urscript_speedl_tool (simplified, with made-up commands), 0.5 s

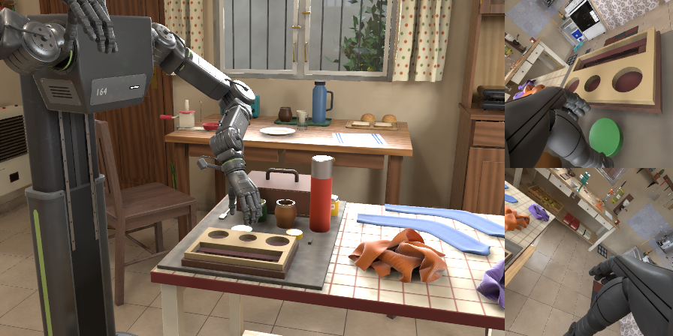R -268 21 835, 0 100 0, 88 0 -48, 81, tips 13 -10 103, 18 89 104, 3 90 105, -11 90 102, -24 88 86. L -32 466 1222, 0 100 1, -52 -1 86, 70, tips 13 2 105, 18 -80 105, 3 -81 105, -10 -81 102, -24 -82 89. Base. Camera 1305, 0 26 96, 100 0 0

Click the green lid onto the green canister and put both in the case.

right: speedl(in_tool([0.000, 0.000, 0.000, 0.00, 0.00, 0.00]), a=5)
right: rq_move(0)
right: set_thumb([0.000, 0.000, 0.000])
right: set_index([0.000, 0.000, 0.000])
right: set_middle([0.000, 0.000, 0.000])
right: set_ring([0.000, 0.000, 0.000])
right: set_little([0.000, 0.000, 0.000])
left: speedl(in_tool([-0.002, -0.005, 0.070, 0.00, 0.00, 0.00]), a=5)
left: rq_move(34)
left: set_thumb([0.000, 0.000, 0.000])
left: set_index([0.000, 0.000, 0.000])
left: set_middle([0.000, 0.000, 0.000])
left: set_ring([0.000, 0.000, 0.000])
left: set_little([0.000, 0.000, 0.000])
set_base([0.000, 0.000, 0.000])
